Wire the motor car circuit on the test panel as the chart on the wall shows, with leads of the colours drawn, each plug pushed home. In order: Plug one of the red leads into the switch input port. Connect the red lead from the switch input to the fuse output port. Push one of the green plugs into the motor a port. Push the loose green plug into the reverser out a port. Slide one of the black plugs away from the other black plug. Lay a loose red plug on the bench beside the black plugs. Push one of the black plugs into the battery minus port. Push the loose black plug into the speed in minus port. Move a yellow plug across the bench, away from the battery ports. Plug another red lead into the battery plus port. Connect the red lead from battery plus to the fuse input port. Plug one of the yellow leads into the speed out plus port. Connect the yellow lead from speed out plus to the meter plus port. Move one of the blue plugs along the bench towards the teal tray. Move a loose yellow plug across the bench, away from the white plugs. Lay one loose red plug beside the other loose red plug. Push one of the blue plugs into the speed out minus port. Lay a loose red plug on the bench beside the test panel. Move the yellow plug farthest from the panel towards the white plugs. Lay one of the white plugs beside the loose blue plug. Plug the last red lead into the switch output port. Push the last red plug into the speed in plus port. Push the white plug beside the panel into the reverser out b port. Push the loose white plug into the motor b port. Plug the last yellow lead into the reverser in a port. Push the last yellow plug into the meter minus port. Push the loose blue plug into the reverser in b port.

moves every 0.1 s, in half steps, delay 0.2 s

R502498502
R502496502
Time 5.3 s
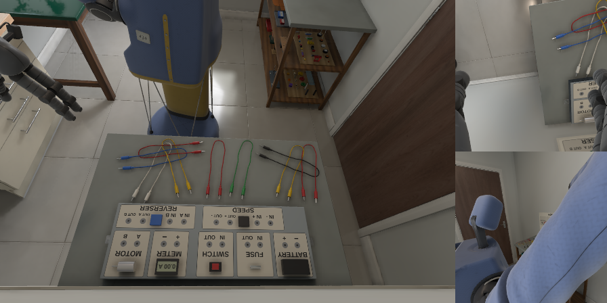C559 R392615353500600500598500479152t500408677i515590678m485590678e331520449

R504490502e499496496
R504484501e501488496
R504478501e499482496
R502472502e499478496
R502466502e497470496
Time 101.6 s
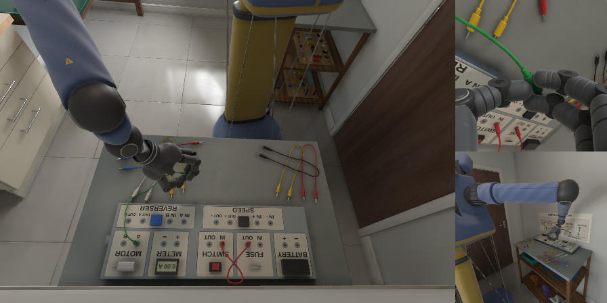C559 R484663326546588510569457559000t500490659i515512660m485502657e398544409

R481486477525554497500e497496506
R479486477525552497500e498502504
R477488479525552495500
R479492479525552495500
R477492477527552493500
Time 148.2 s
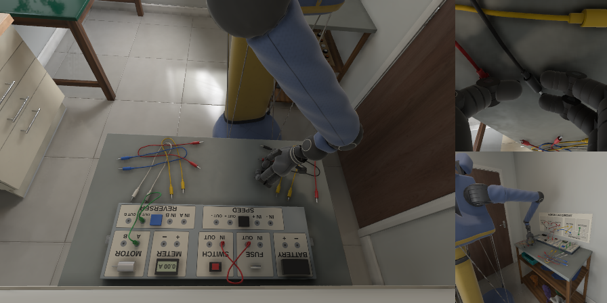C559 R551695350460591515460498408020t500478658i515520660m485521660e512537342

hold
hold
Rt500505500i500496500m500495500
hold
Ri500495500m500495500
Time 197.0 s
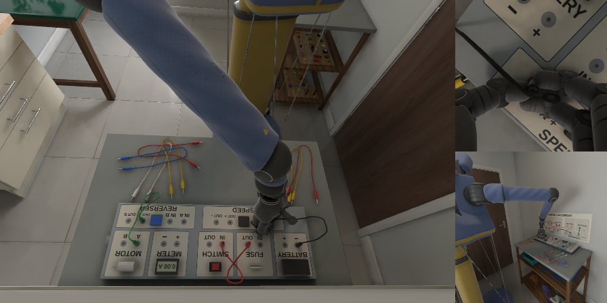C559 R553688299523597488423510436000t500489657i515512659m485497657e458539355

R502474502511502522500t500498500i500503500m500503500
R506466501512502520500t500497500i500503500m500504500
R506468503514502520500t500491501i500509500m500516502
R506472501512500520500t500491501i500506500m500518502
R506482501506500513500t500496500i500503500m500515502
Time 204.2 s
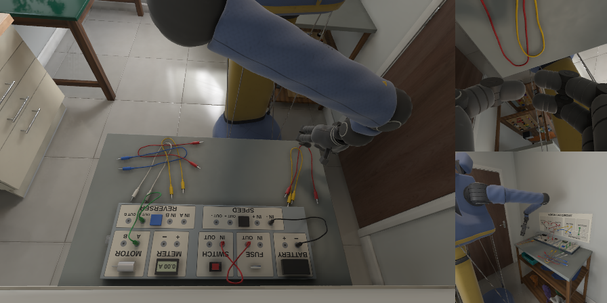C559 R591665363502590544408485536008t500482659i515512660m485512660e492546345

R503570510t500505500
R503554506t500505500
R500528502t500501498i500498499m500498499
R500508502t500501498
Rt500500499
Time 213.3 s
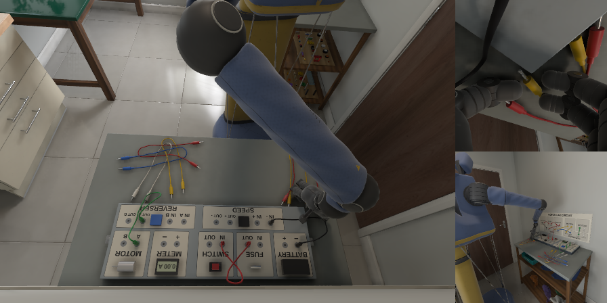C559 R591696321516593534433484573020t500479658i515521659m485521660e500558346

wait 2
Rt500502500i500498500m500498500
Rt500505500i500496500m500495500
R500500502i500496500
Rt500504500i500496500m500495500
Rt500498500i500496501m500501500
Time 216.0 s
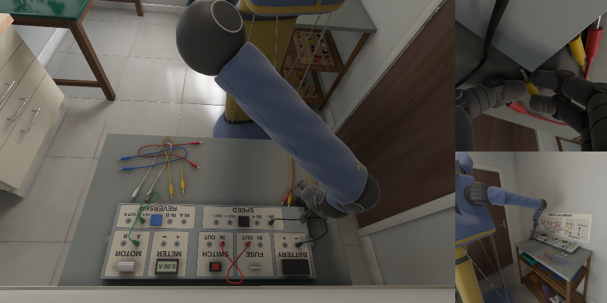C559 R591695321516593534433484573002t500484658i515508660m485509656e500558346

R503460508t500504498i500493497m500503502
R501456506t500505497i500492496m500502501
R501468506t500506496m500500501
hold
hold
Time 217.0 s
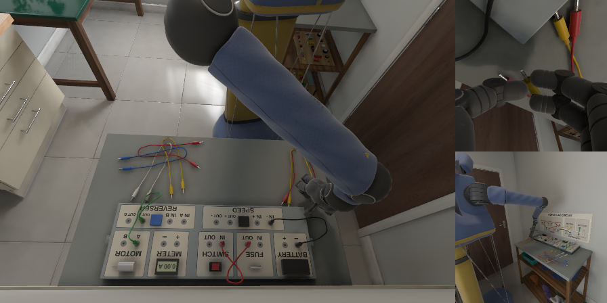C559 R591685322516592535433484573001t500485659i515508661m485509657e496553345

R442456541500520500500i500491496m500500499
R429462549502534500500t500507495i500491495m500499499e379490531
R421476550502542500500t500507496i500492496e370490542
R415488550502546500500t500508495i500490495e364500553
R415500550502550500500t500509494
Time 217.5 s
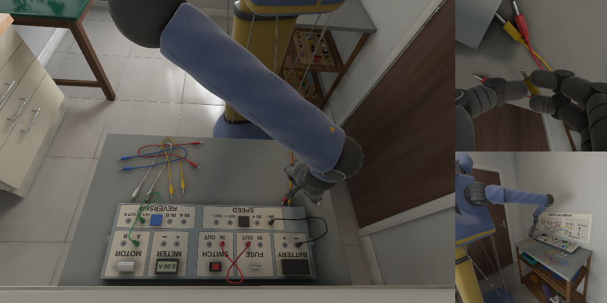C559 R577677331522593531447485584001t500485659i515508661m485509656e475549350

R415506550500552500500
R420514554500552498500t500509495i500489495m500499501
R420518560500552498500t500508496i500490496m500500501
R425524565500548500500t500509495i500489495m500499501
R431530566500542500500t500510494m500499500e415514578
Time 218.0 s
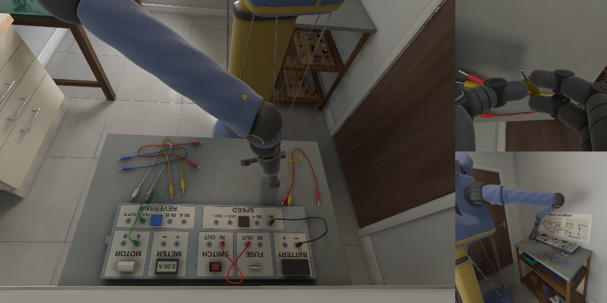C559 R554679345534593517493485599000t500485659i515508661m485508657e438552368

R440536561500528500500i500488493
R451538550500514500500t500509494i500489494
R470540532t500507496i500490495m500501501
R486540516
R495526507t500507495
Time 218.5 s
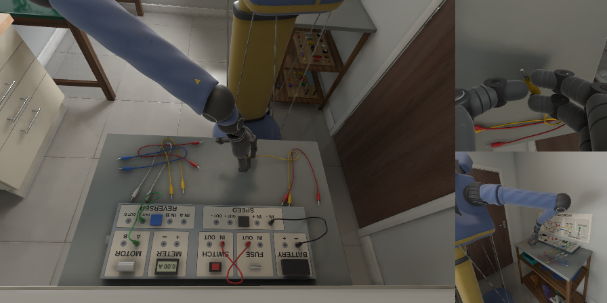C559 R537689360537593507521485597000t500485659i515508662m485507657e417556387

R499508504500500498500
hold
hold
hold
hold
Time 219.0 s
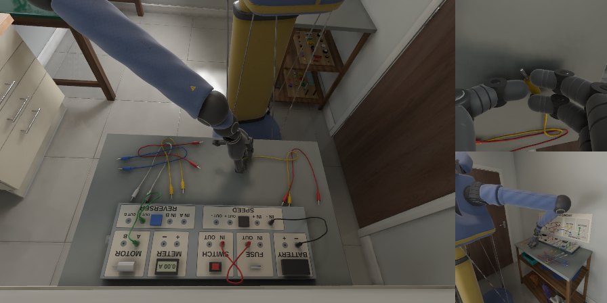C559 R536693360538592507521484597000t500485659i515508662m485507657e416559389

hold
hold
R502502502
R502506502500500502500
R502506502
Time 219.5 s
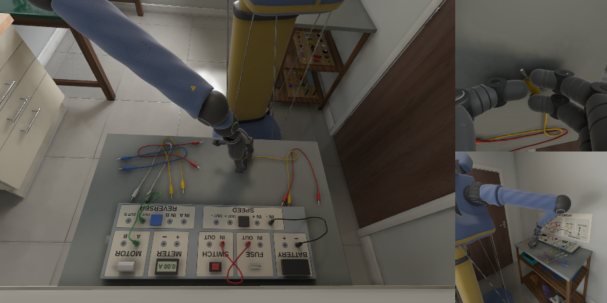C559 R536693360538592507520484597000t500485659i515508662m485507657e416559389

R502506502
R500506502
R500496502t500508495i500490495
hold
hold
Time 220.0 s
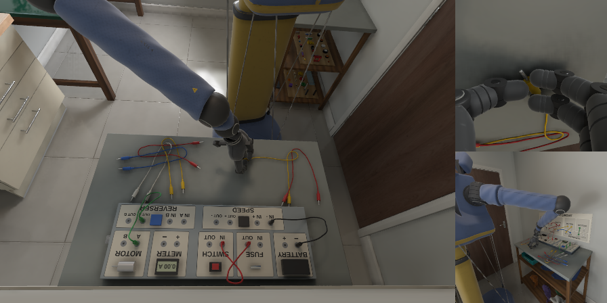C559 R536695361537593507521484597000t500485659i515508661m485507657e417560388

hold
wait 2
Rt500504498i500495498
Rt500500499i500499500
R502496502t500498500i500501500m500502500
Rt500497500i500503500m500503500
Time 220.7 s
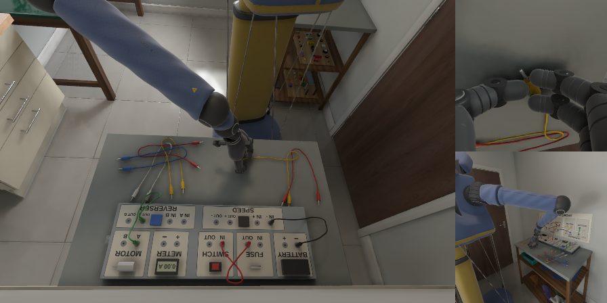C559 R536695361537593507521484597000t500485659i515508662m485508657e417560389

Rt500497500i500504500m500504500
Rt500493499i500512499m500509501
Ri500512499m500510502
Ri500509499m500508502
Rt500499500m500505501
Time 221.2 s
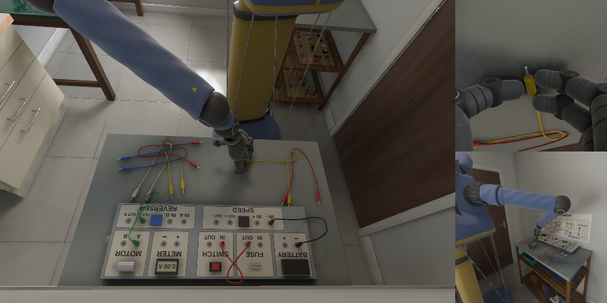C559 R536695361537593507521484597014t500479659i515516661m485515658e416560389

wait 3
Rm500500501
hold
R502492502
R502488502
R500480502
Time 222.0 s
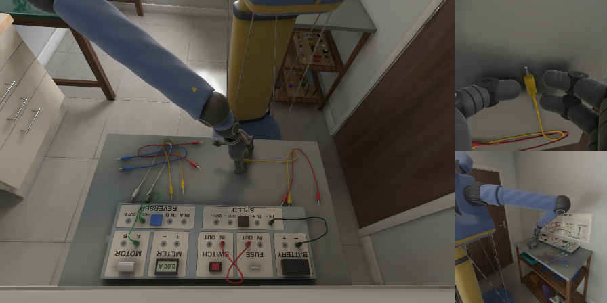C559 R536694361537593507521484597023t500477659i515522661m485521660e416560389

R502468502
R502454502
R502438500
R502428502
R502422502e483462510
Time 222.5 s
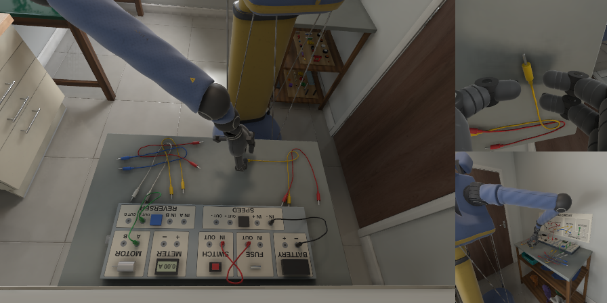C559 R536688361537593507521485597023t500477659i515522661m485521660e415557390

R504438501
R504470501
hold
hold
hold
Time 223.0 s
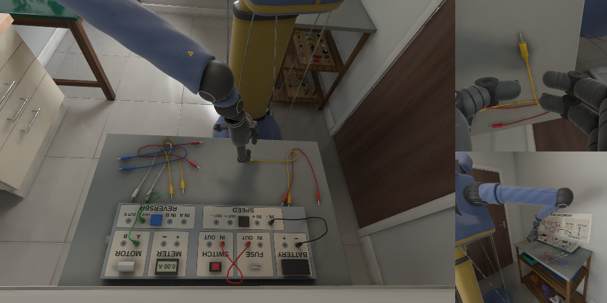C559 R536672361537593507521485597023t500477659i515522661m485521660e411550392

hold
R510468499i500499500m500499500
R523442493500504500500t500501500
R540438485501518504500
R557446479505534511500t500501500
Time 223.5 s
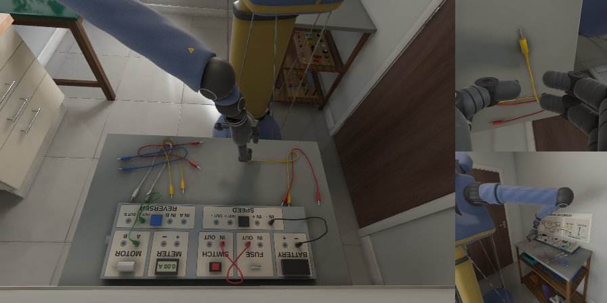C559 R537668360537593507521485597022t500477659i515522661m485521660e412549391

R570462471506546513500e563488434
R575480469506552515500
R572488471504554515500
R570492475502554512500
R568494474501554510500
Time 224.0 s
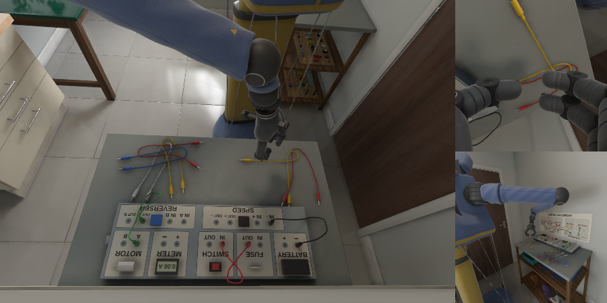C559 R554658352529596498557484580021t500478659i515521661m485520660e425546377

R566494474499556510500e588502441
R566496476497558510500e594498442
R564498476497556508500e599502448
R563498478495556505500e599504454
R564498476493556505500e607484453
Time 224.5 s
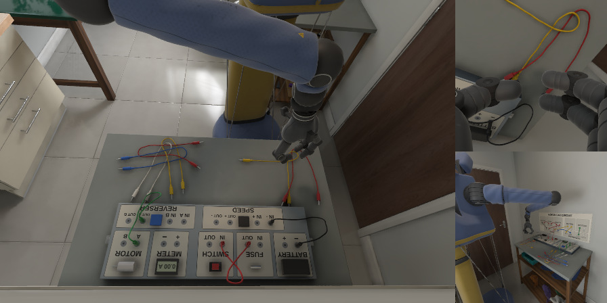C559 R571657344517598487591490539021t500478659i515521661m485520660e451546360

R566502476492556503500e621446451
R566502476490556503500e631440456
R564506476490556503500e630450464
R566512476488556498500e624466474
R562528476486554498500
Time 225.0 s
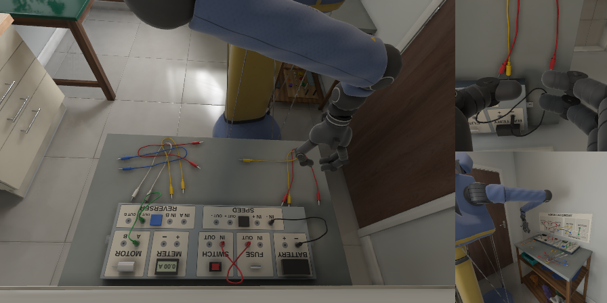C559 R589659337503597476599493487021t500478659i515521661m485520660e483538347

R553544479486552498500e618506489
R542562487484550496500e605526495
R529572492484544496500e580556502
R516582498490528497500
R510578499
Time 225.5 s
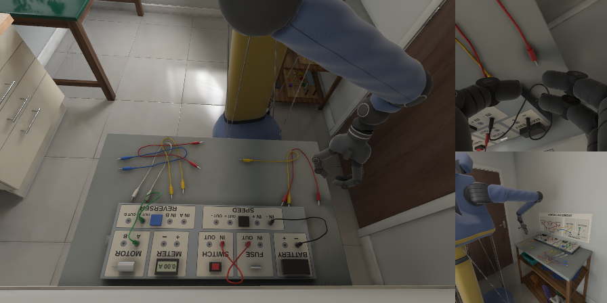C559 R603671330491593466580487442021t500478659i515521661m485520660e516536342

R506568501
R504552502
R501528504e502518502
Re498502500
hold
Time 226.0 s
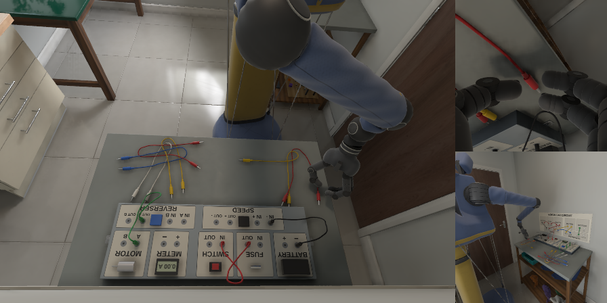C559 R605690329488593464575484436021t500478659i515521661m485520660e524552344

hold
hold
hold
hold
R500498500
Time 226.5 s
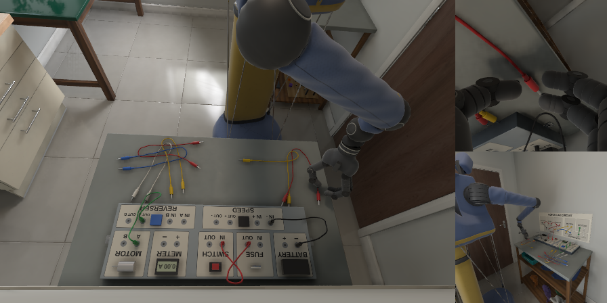C559 R605690329489593464575484436021t500478659i515521661m485520660e524552344

hold
R502498502
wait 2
R500500500
R496502498
R495504495
R497504496
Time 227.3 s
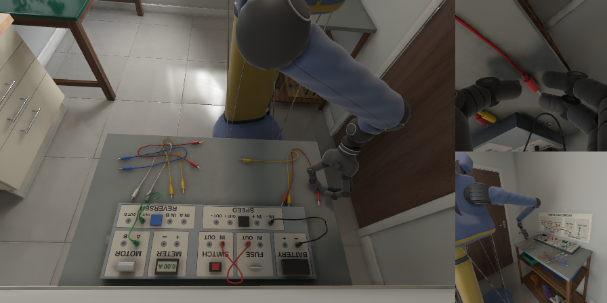C559 R605690329489593464575484436021t500478659i515521661m485520660e524552344

R497504496
R497502494500498500500
R497502494
R497504496
R497504496
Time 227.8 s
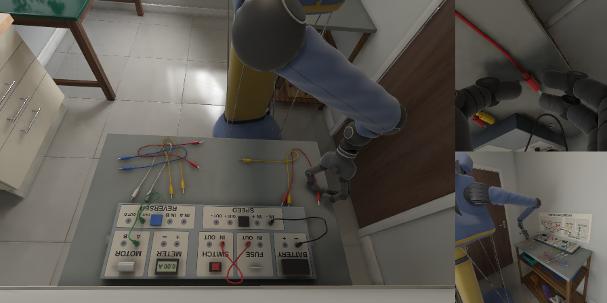C559 R603692327489593464575484436021t500478659i515521661m485520660e522553344

R497504496
R497504496
R498506498
R500506498
R500508498
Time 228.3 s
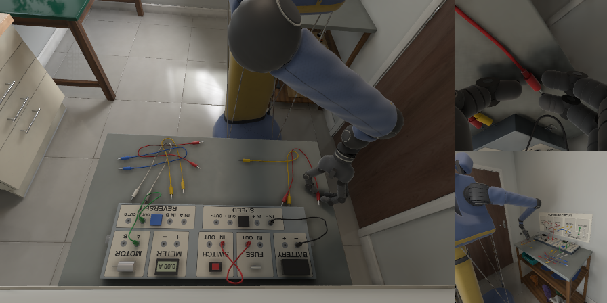C559 R602694325489593464576484437021t500478659i515521661m485520660e521554344

R498508498
R498506498
R502496502
R501496504
Ri500499500
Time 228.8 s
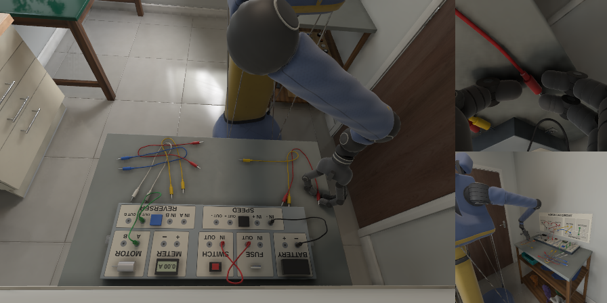C559 R601696324489593464576484437020t500478658i515521660m485520660e521555344

hold
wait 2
Rt500505500i500495500m500495500
hold
Ri500495500m500495500
Rt500503500i500495500m500495500
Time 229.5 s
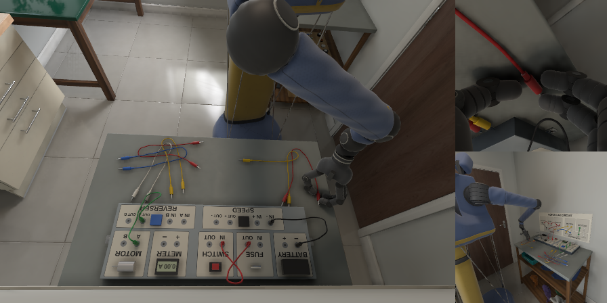C559 R601696324489593464576484437018t500479659i515519660m485519660e521555344

Rt500503500i500495500m500495500
Rt500503500i500495500m500494500
R500500502t500504500i500495500m500494500
Rt500504500i500495500
Rt500501498i500499499m500499498
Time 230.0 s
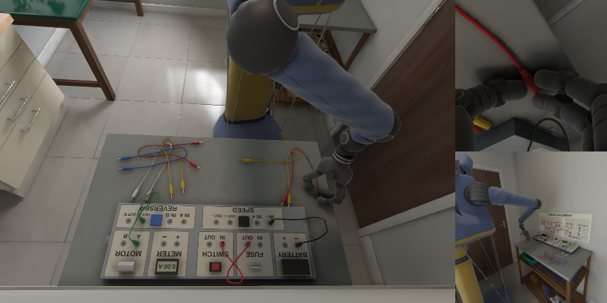C559 R602695324489593464576484437004t500485659i515512660m485511661e521555344

Rt500505496i500496498m500497497
Rt500508494i500493496m500495496
hold
Rt500509495i500491496m500496499
Ri500490496m500498500
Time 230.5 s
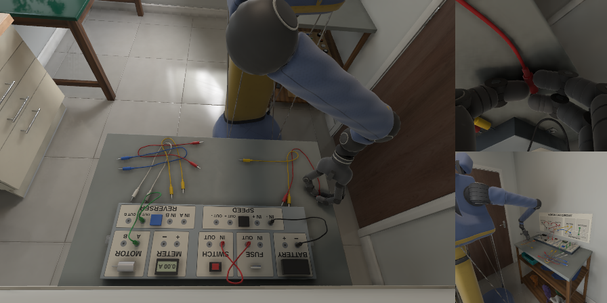C559 R601696324490593464576484437000t500486658i515511659m485506658e521555344

R502496502t500509495m500499501
R502490502i500489495
R501482504t500507495i500490495m500501501
R501472506t500506496i500491496m500499499
R503466508
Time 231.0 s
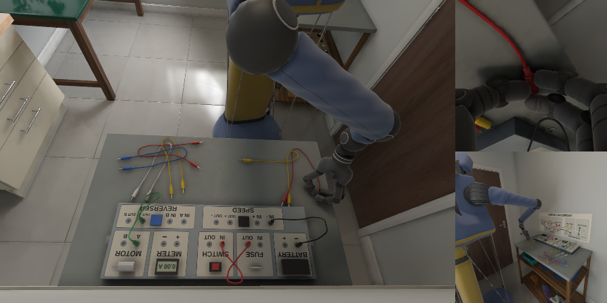C559 R601695324489593464576484437000t500488658i515512660m485503658e520555344

R503458508
R501460506t500504498i500492497m500501501e500478498
R501476504t500503498i500493497e502484498
Rt500504498
Rt500505497i500492496m500500499
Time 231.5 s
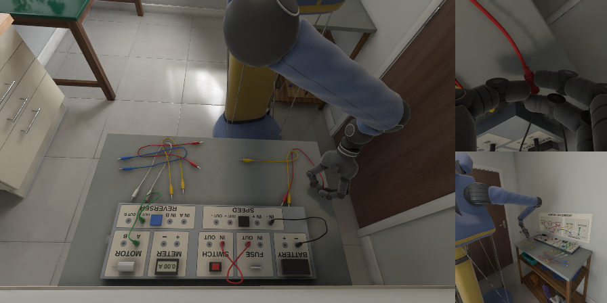C559 R602687326490593464576484437000t500488658i515512660m485503657e519550343

Rt500506496i500492495m500499499
hold
Ri500493496
R507490505i500492496
R523466511
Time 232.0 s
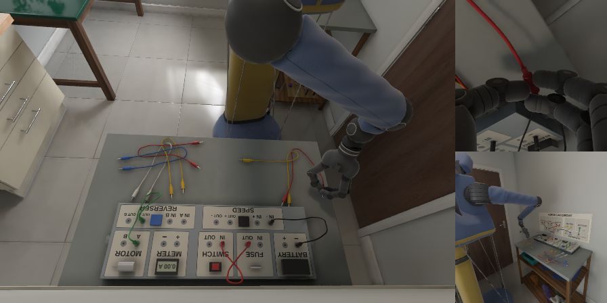C559 R602685326489593464576484437000t500488659i515511660m485503657e520549343

R538440517
R549420526e539454497
R550406537t500507496i500491495m500499500
R540396552t500508495m500498499
R520396563i500490494m500497499
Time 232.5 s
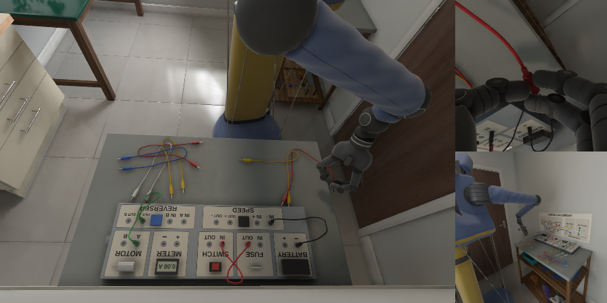C559 R609674329490593464576483437000t500488659i515511660m485503657e525542343

R497398572t500508495m500498499e508436501
R472408575e494430501
R441422567e469428502
R414438557e443434503
R393452545e417446503
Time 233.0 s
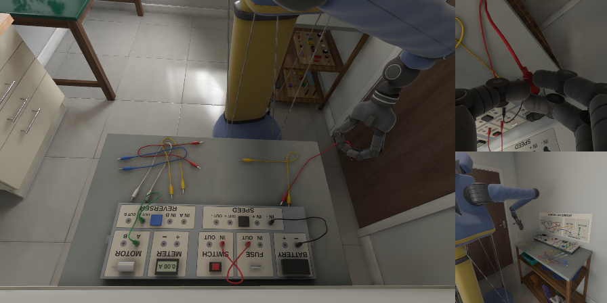C559 R611647346490592463576483437000t500488658i515511660m485502657e528524343

R385468536e410448509
R386480526e421422516
R386486522e415430519
R385488519e389468518
R377496516t500507496e366498523
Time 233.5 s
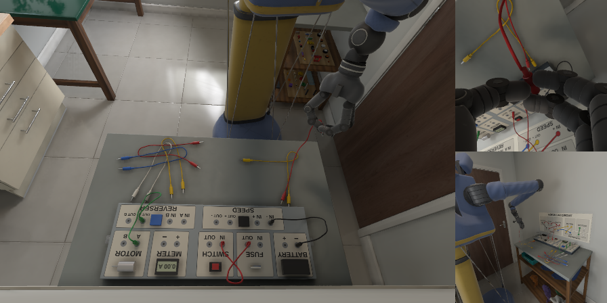C559 R582636357490592463576483437000t500488658i515511660m485502657e509505345

R372502510t500506497i500491495m500501500e355510530
R376508508e352518537
R384510505t500505497e353522546
R393514504e356526554
R399514505e357528562
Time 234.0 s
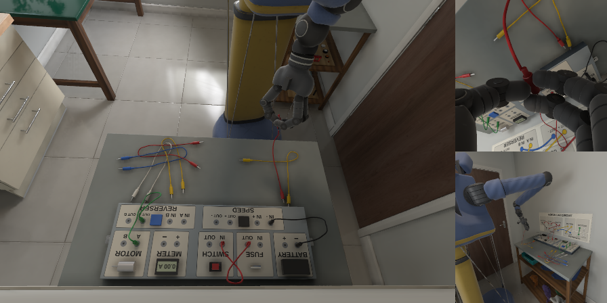C559 R548636360490593463576483437000t500488659i515511660m485502657e474502352

R401514503e362530571
R405514502500500502500e365532579
R407516502e370536588
R409516502e372538598
R413516501e380536605
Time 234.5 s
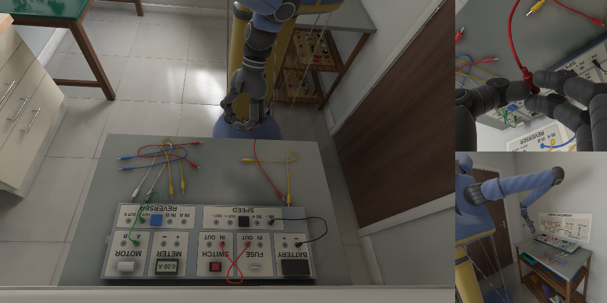C559 R522640360489593464576484437000t500488659i515511660m485503657e437509369

R417514499
R430512499
R443510501e421550593
R466506502e447540566
Re476518533
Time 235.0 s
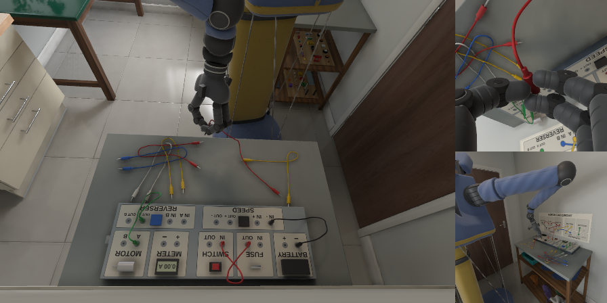C559 R495645359489593464576484437000t500488659i515511660m485503657e408518395

Ri500491494
hold
hold
hold
hold
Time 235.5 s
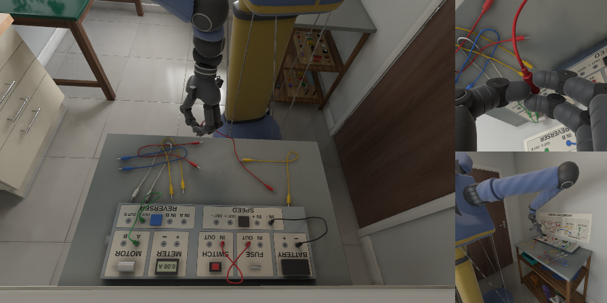C559 R491646359489592464576484437000t500488659i515511660m485503657e402523402

R501496504
hold
R504496502
hold
hold
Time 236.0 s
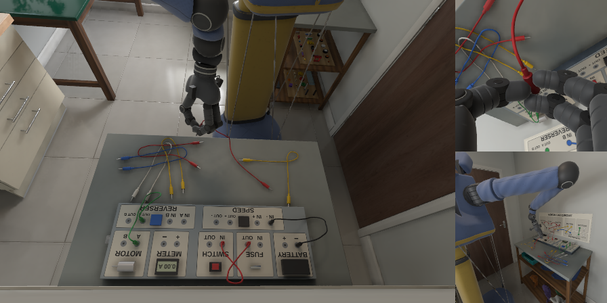C559 R490646359489592463576484437000t500488659i515511660m485503657e402523402

hold
hold
hold
hold
hold
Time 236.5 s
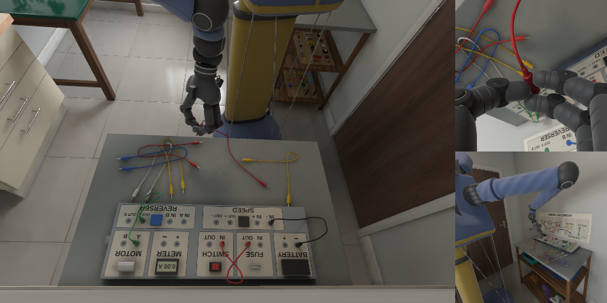C559 R491646359489592463576484437000t500488659i515511660m485503657e402523402

hold
hold
hold
hold
hold
